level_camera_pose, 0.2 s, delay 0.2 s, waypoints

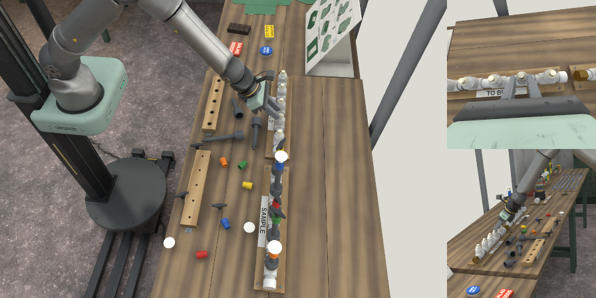R 130 860 758, 64 76 -9, -15 0 -99, 24. Camera 959, -4 81 58, 100 5 0
R533715439564576491485500401024

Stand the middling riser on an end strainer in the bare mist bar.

R526708441561578489476505403024
